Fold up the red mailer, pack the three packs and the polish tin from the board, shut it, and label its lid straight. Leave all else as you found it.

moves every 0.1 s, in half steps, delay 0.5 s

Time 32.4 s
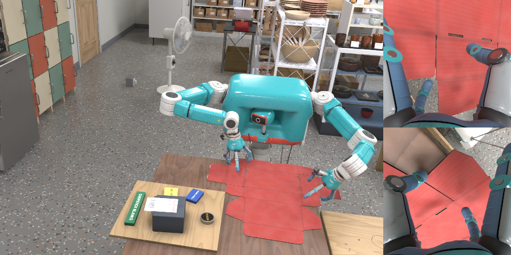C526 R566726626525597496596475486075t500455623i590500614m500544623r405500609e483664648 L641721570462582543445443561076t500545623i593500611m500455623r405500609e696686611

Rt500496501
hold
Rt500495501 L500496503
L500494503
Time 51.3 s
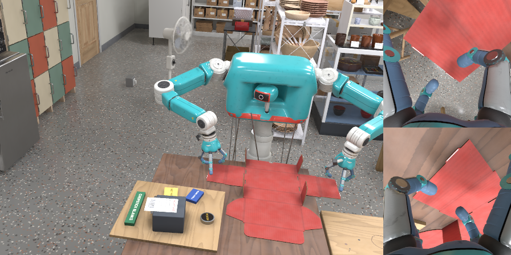C526 R535719608521598496596479483042t500473611i596500608m500528611r409500613e475657663 L666719586480598504404479516042t500527612i595500610m500472611r404500608e729660634

R593482482500500506500 L507502501503500511500
R593496485500500508500 L506504500503500511500
R591510486500500511500 L503504500502500513500
R586528489502500513500 L504506501502500513500
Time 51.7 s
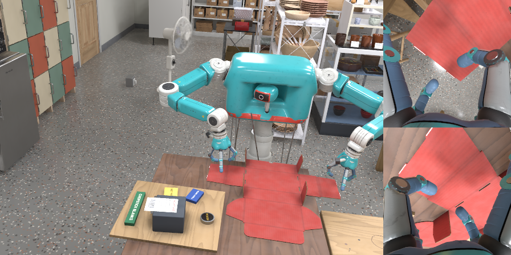C526 R548713605519598496597481483042t500473611i596500608m500528611r409500613e483657654 L668718586474597504405474517042t500527612i595500610m500472611r404500608e731660636

R578544493502500515500 L506506500500500511500
R568560494503500514500e591518478 L504508501500500511500
R555568496502500513500 L503510500503500511500
R531560499 L501514501503500511500
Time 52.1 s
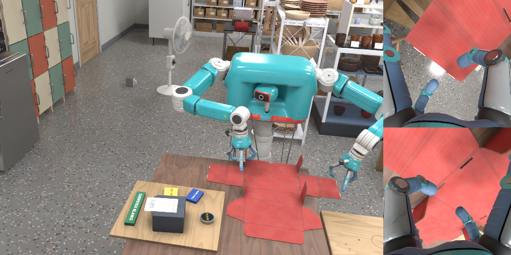C526 R568710601514599497598486483042t500473611i596500608m500528611r409500613e500656642 L668719585465594506408465516042t500527612i595500610m500472611r404500608e732661638

R510546501 L501518501502500510500
R499530501 L499522501
R500520503 L499530501500500503500
R499510501 L499540501500500511500
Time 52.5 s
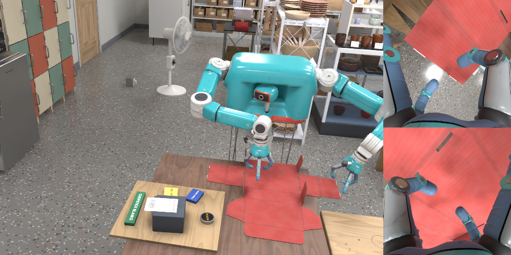C526 R585720599503600500598497483042t500473611i596500608m500528611r409500613e521660634 L669721585457590507411456516042t500527612i595500610m500472611r404500608e733663640

R499510501r496500497 L494546503504500520500
R499512501 L473530505502500515500
R499510501m500500502r496500496 L454504509
Rt500500502m500501503r496500496 L463478507
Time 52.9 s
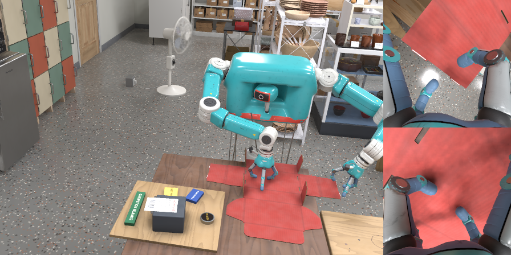C526 R589731598500600500599500483042t500473611i596500608m500528611r408500613e528665634 L669725585451587509414450515042t500527612i595500610m500472611r404500608e733667641

R499510501r495500495 L482460502500500497500
Rr496500496 L492444500500500494500
Rt500500503r498500498 L490434502500500492500
Rm500502504 L485430502498500490500
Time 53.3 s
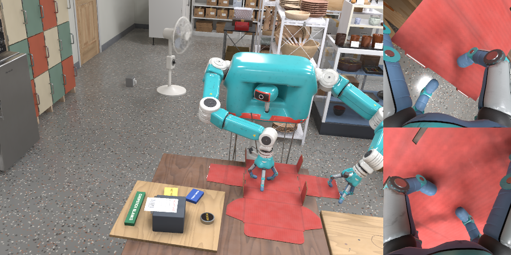C526 R589731598500600499598500483042t500472610i596500608m500527609r406500611e528665635 L666734586442581510420442514042t500527612i595500610m500472611r404500608e730673642

L479432502498500490500m500501500
L472436504500500492500
Rr498500498 L465440506500500492500
Rm500503504 L459442509498500490500m500502499
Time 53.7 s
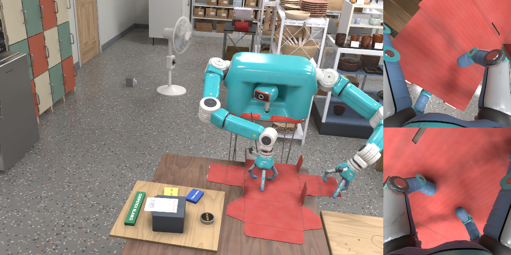C526 R590731598500600499599500483042t500472610i596500608m500527610r405500609e528665635 L661726587444582509419443515042t500527612i595500610m500472611r404500608e730670640

Rt500501503 L454446509498500490500
Rr498500498 L447452508498500493500m500503499
Rm500504504 L442458509498500493500
L440466510500500492500
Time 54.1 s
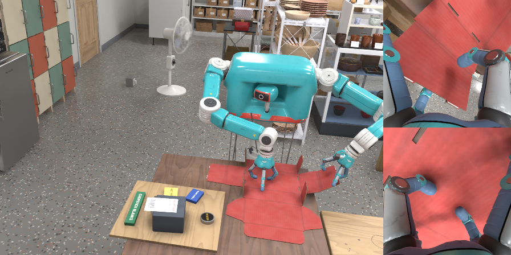C526 R590731598500600499599500483041t500472611i596500608m500527610r406500610e528665634 L656712587450586509415449515043t500527612i595500610m500471612r404500608e730663637

Rr498500498 L437472510498500490500
L433478511498500490500
Rt500500502r498500498 L435484511500500492500m500502499
Rm500504503r498500498 L461492507500500494500
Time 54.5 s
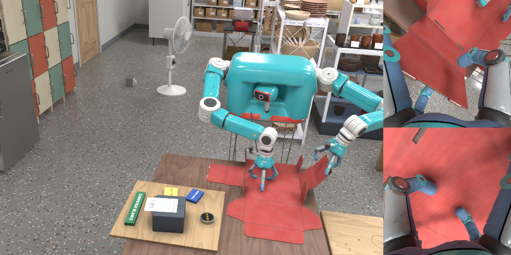C526 R589731598500600499599500483041t500472611i596500608m500527611r406500611e528665634 L646701589456590507412455516043t500527612i595500610m500471611r404500608e726658631

R499510501 L490492502
R499494501r498500498 L517478496498500493500
R499472501m500505503r496500496 L532458494498500487500
R499440501t500499500 L534448496496500478500
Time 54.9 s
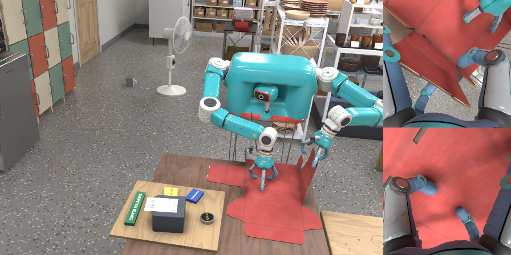C526 R589731598500600499599500483041t500473611i596500608m500527611r407500612e528665634 L633695592463593506409462516042t500527612i595500610m500472611r404500608e715655623

R500416503t500500499m500499499 L531448496495500471500
R500402500t500500498m500497497 L518468498495500479500m500499500
R500406500 Lm500499501
R501440501 L501498501
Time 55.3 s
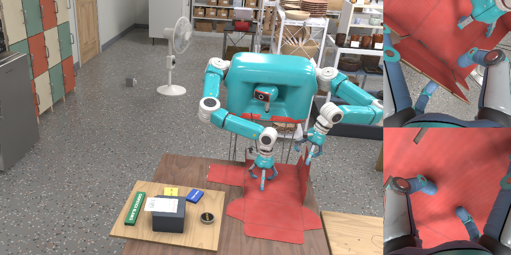C526 R589731598500600500599500483042t500473612i596500608m500528612r408500612e527665634 L629693592467594506407467516041t500527612i595500610m500473611r404500608e711653620

R500478503m500499500
hold
hold
R459494506498494496500e455494508 L475526510499496507500
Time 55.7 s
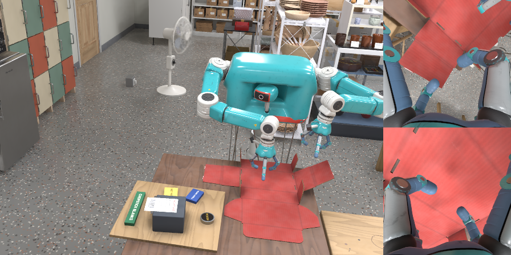C526 R589715598500600499598500483044t500473612i596500608m500530613r408500612e525657633 L636683591483598503403483517040t500527612i595500610m500474610r404500608e710644618

R418494512498488493500 L454558517498492511500
R400504514497486492500 L463580520497494503500
R404514515497488492500 L482588516498496493500
R407520515498492493500 L479590514499498483500
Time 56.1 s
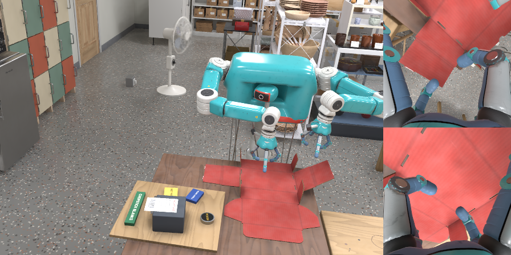C526 R589707598500600500599500483042t500472611i596500608m500528611r408500612e525653632 L636683591483599502403483517041t500527612i595500610m500473611r404500608e709644618

R406524517500494492500 L459584512499500477500
R404530515501498490500 L441576511499502477500
R409532514501504490500 L434568510499502483500
R413534515501508490500 L427564509500502489500
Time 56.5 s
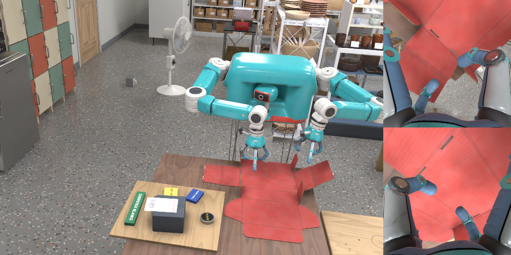C526 R575707600505600498599495490042t500472611i596500608m500528611r408500612e509653636 L629695593480598501403480513041t500527612i595500610m500473611r404500608e707651618

R414540516501508490500 L428560507500500494500
R419550515500508492500e454512556 L454550506
R428554513501508493500e466512545 L486542503
R459546509501504496500 L501530501
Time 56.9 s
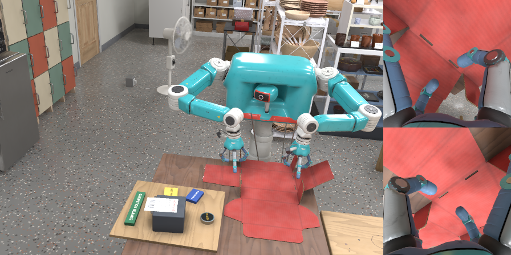C526 R554713603511599498599488494042t500472611i596500608m500528611r408500612e490656648 L621714595494600501401494513041t500527612i595500610m500473611r404500608e694659614

R489532503 L501518501
R508516500 L501512501
R518504498 L501514501t500501500m500500501
R521500498
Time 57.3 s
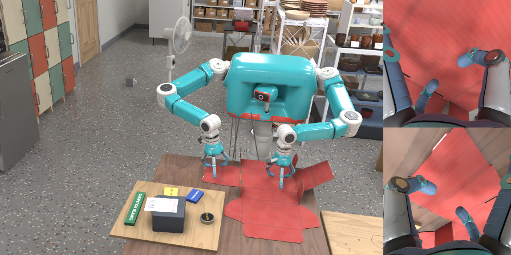C526 R535723606519598497598481488042t500472611i596500608m500528611r408500612e478659661 L607728597500600501401500514041t500527612i595500610m500473611r404500608e677666614

R524500498 Lm500500502
R521498498 Lt500502502m500500503
R518498498t500506500 Lt500499501i501500499m500501501r501500501
R514496499t500509499 Lt500497500i499500501m500504500r504500503
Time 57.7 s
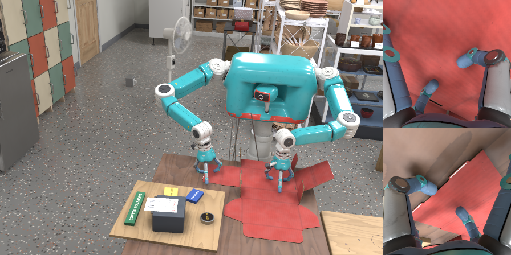C526 R531730606521598497597479487042t500473611i596500608m500528611r408500612e476662664 L607731597500600500401500514041t500527611i595500610m500472610r404500608e676668615

R514496499t500510499 Lt500496500i495500504m500506499r505500504
R511494500t500511498 Li493500506m500505500r505500504
R511490500t500511497 Lt500500501i494500505r505500504
R510488498t500511496 Lt500502502m500500502
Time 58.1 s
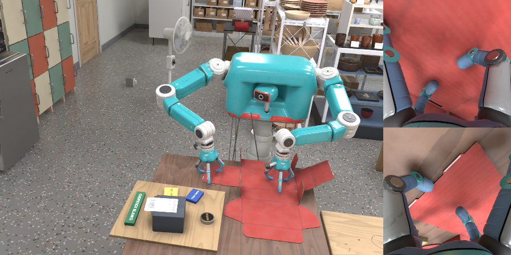C526 R533730606519598497597481486049t500466612i596500608m500528611r408500612e478662662 L607732596500600500401500514041t500527609i595500609m500472609r404500608e676668615

R510486498t500511495 Lt500503502i494500505m500499502
R511484500 Lt500504502i495500504m500498502
R513482498t500511494r498500498 Li497500503m500497502
R517478496500500494500t500511494 Li498500502
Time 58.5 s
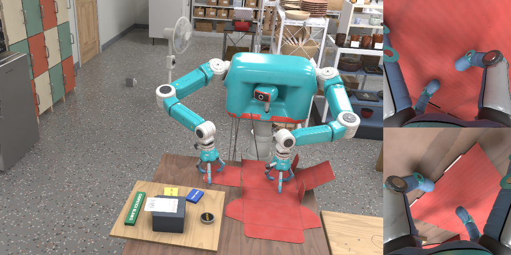C526 R533729606519598497597480486047t500468613i596500608m500528611r408500612e478662662 L607732596500600500401500514033t500523608i595500610m500476608r405500609e676668615

R521474498498500490500t500511494r496500496 Lt500503502i499500501r504500503
R524472498497498486500 Lm500497502
R525472499498498485500t500510495 Li499500500r503500502
R527470497498500485500 Lt500503502r502500502
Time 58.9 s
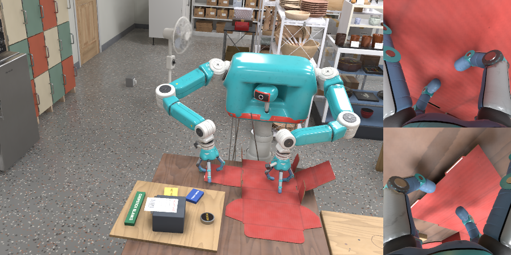C526 R533728606520598497597480486045t500470613i596500608m500528611r408500612e477661662 L608732596500600500401500513032t500523608i594500610m500477608r405500609e677668615

R530474497498500485500 Lr501500501
R527484497 Li501500500m500499502
R517496499500498494500t500505501
Rt500501503 Lr501500501
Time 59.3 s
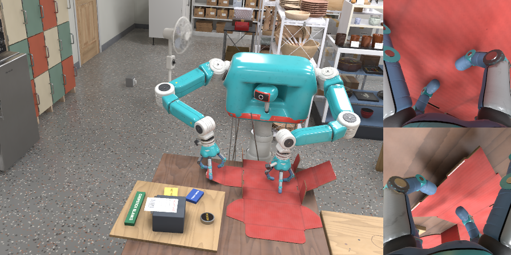C526 R535723606524597496596475487043t500472611i596500608m500528611r408500612e476660663 L608732596500600500401500513036t500524609i595500610m500475608r405500610e677668615

Rt500499505
Rt500497506
R511502500t500495507
R520496499500500494500t500495508
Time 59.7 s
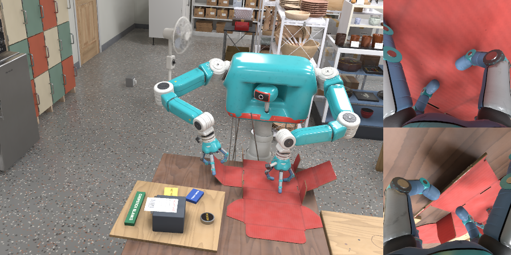C526 R538718605532595495594467487036t500479605i596500608m500528611r408500612e476659664 L608732596500600500401500513037t500524609i594500610m500474608r405500609e677668615

R530488497500500492500t500495507
R537486496t500497507
R538488497t500498506
R508500500500498500500r498500498
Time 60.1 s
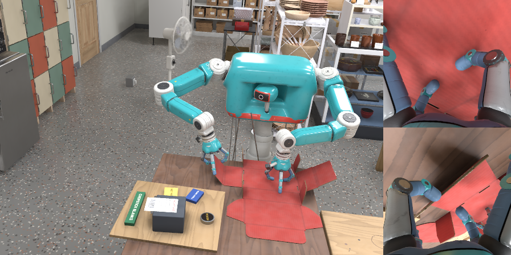C526 R538717605533594495593467487035t500479606i596500608m500528611r408500612e475659664 L608732596500600500401500513037t500524609i595500609m500474608r405500609e676668615

R468516506502498507500t500498505
R445534509503500511500r496500496
R444544508503500514500t500499500
R462546506501500514500t500501497
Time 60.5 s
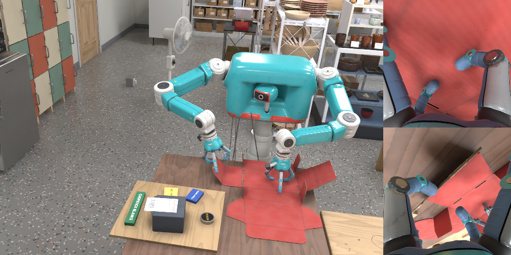C526 R541714605535593495592464487042t500473610i596500608m500528611r408500612e476659663 L608732596500600500401500513037t500524609i595500609m500474608r405500609e676668615

R490542502500500511500t500501496
R521524498502500507500e517506478
R539500496e521498471
R548474492e519494474
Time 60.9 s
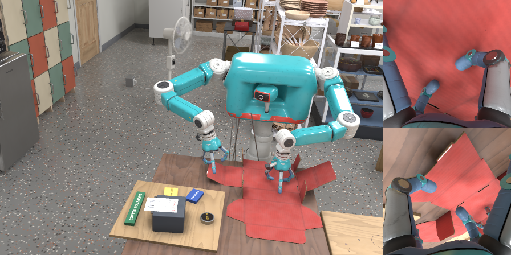C526 R536717606530595496594469487043t500471615i596500608m500528611r409500613e475658664 L608732596500600500401500513037t500524609i595500609m500474608r405500609e676668615

R548456492e519492474
R551448492499500499500
R552448494498500496500
R558448493500500494500
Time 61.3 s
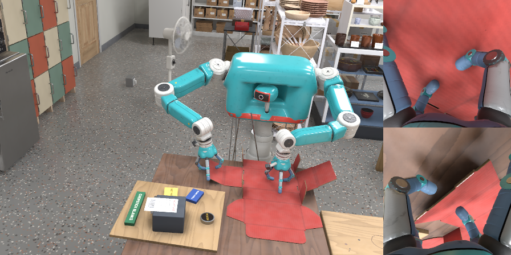C526 R533726606523597497596477487042t500472612i596500608m500528611r408500612e476661663 L608732596500600500401500513037t500524609i595500609m500474608r405500609e676668615

R563448490500500492500t500502499
R567456489498500490500
R569466490498500490500
R572478490498500490500
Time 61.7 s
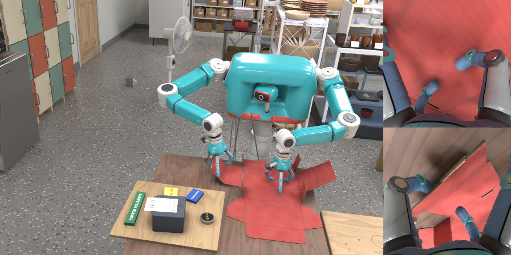C526 R544718605522597497596477487043t500471612i596500608m500528611r408500612e481659657 L608732596500600500401500513037t500524609i595500609m500474608r405500609e676668615

R573488491498500490500t500504499
R570498491500500492500t500505499r496500496
R563504490500500492500r498500498
R542504493498500493500
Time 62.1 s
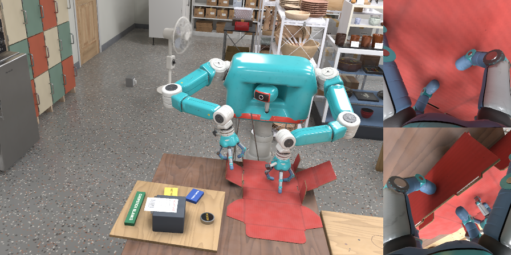C526 R557708603528596496595472487044t500471611i596500608m500528611r408500612e486657651 L608732596500600500401500513037t500524609i595500609m500474608r405500609e676668615

R515500498t500500501
R472488504500500503500t500499502r496500496
R431474510502500510500t500498502e457470520
R418452512502500515500e454450520 L499494504
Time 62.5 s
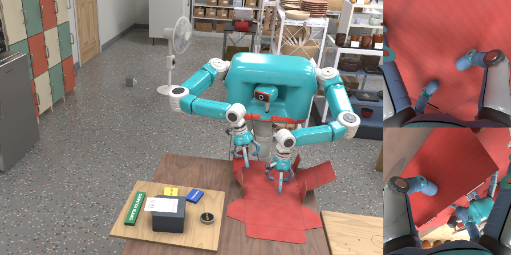C526 R573704601534594495593466487041t500473610i596500608m500528611r407500611e495658645 L608732596500600500401500513037t500524609i595500609m500474608r405500609e676668615

R428432510504500520500t500497501 L499474504
R458418507504500520500r496500496 L501444501
R486414503504500520500r498500498 L501420501t500501501i501500499m500499501r498500498
R499442501502500513500 L501404501
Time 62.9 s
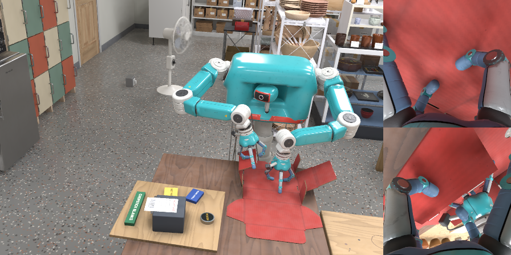C526 R576704600536593495593464488039t500475610i596500608m500528611r408500612e497659644 L608732596500600500401500513037t500524609i595500609m500474608r405500609e676668615

R501478501r496500496 L501402501
L501432501
L500472503
R501498501
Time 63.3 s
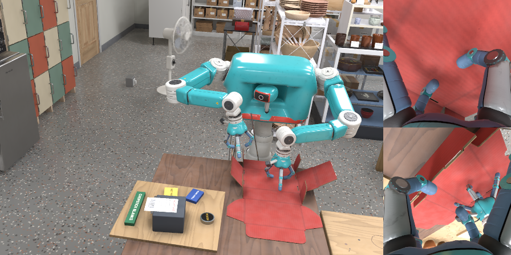C526 R561691602523597497596477487042t500472612i596500608m500528611r408500612e490647646 L607726596500600501401500513040t500527610i595500609m500473610r406500610e677665614

hold
Rr497500497
Rt500497503i498500502m500503503r499500499
Rt500486510i491500507m500516511r505500504
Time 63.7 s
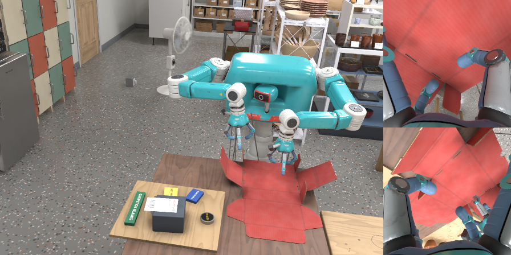C526 R561683602518598498598482487043t500472612i596500608m500528611r408500612e492642644 L608708596499600500401499514042t500527611i596500609m500472611r404500608e678656611

Rt500470513i483500512m500532513r513500508
Rt500463508i480500512m500537508r517500509
Rt500473501i484500508m500525501r514500506
Rt500484498m500515498r506500502
hold
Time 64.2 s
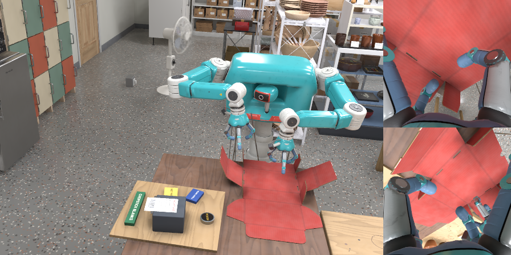C526 R561683602518598498598482487044t500471612i596500609m500529612r408500612e492642644 L608708597500600501401500514042t500527611i596500608m500472611r404500608e678655611

Ri499500501r499500499
hold
Rm500501500 Lt500504504i498500502m500496504r502500503
Lt500514510i491500507m500484511r509500508
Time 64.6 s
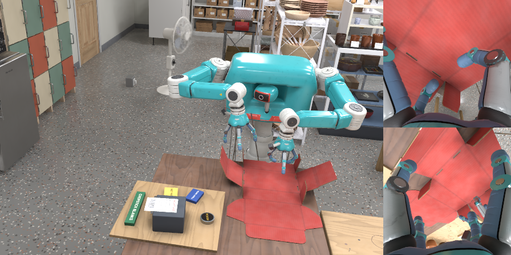C526 R561683602518598498597482487118t500434625i576500621m500565625r426500624e492642644 L608708597500600501401500514042t500527611i596500608m500472611r404500608e678655611

Lt500530513i483500512m500468513r518500512
Lt500537508i480500512m500463508r521500513
Lt500528501i485500508m500475502r516500508
Lt500516498i491500504m500485498
Lm500493498
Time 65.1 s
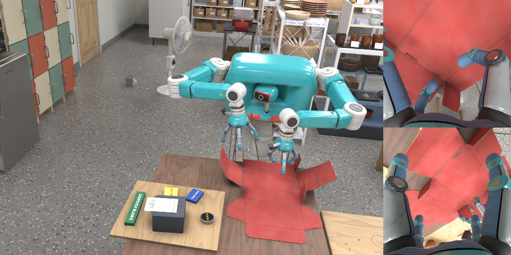C526 R561684602518598498597482487126t500427623i573500623m500573623r427500623e492642644 L608708597500600501401500514044t500528612i596500609m500471612r403500608e678655611

hold
Rt500503500i497500500m500497500r502500500 L500498500499502499500t500498500i496500501m500501500r503500501
R498502496500504503500t500511500i489500500m500489500r511500500 L506510497500520497500t500488500i488500501m500511500r512500501
R495506490500510503500t500511500i488500500m500489500r512500500 L511526494501542496500i488500500m500512500r512500500
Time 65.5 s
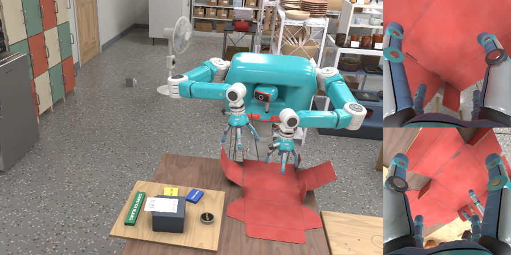C526 R561684602518598498597482487126t500427623i573500623m500573623r427500623e492642644 L608708597500600501401500514119t500566625i577500621m500434625r424500622e678655611

R497508486499512501500t500510499i489500499m500490499r511500499 L510528493501556493500t500490499i490500499m500510499r510500499
R496510483499512501500t500507499i489500499m500490499r510500499 L503520497502560491500t500494499i490500499m500510499r509500499
R498510485497512503500t500506500i489500500m500489500r511500500 L497512500504560493500t500495500i496500500m500504500r504500500
R501510484499510504500t500505500i488500500m500488500r512500500 L494510500504558496500t500495500i495500500m500505500r505500500
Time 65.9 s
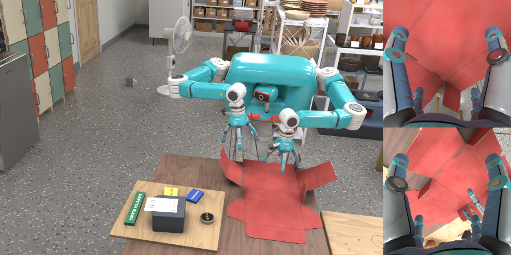C526 R561684602518598498597482487126t500428623i572500623m500572623r428500623e492642644 L608708596500600500401500514126t500572623i572500623m500428623r428500623e678655611

R501508484500510503500t500506500i487500500m500488500r512500500 L490508502503558497500t500500501i496500500m500504500
R501508484499512501500t500507500i488500500m500488500r512500500 L487508505503560500500t500494501i481500499m500519499r519500499
R501510484499512501500t500508500i488500500m500488500r512500500 L489508506504560501500t500498500i498500500m500501500r502500500
R501510484499512501500t500509500i488500500m500488500r512500500 L489508506504558504500t500499499i499500500m500501500r501500500
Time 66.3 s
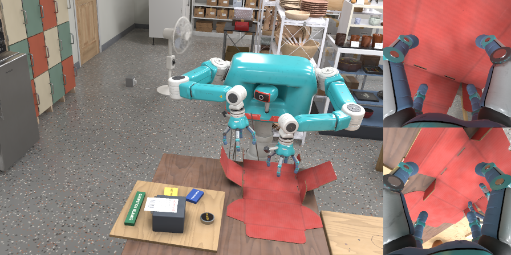C526 R560686599516599496596484479103t500442623i557500623m500558623r443500623e493643643 L609714595505600501414504550102t500558623i557500623m500443623r442500623e676656611

R504508484499512501500t500509500i488500500m500488500r512500500 L487512505502558507500t500500499i507500500m500493500r493500500
R501508484499512501500t500512500i488500500m500488500r512500500 L486518506500560508500r496500500
R501508484497510503500t500512500i488500500m500488500r512500500 L486528506500560508500
R504510484497510503500t500512500i495500500m500489500r510500500 L485538505500556506500
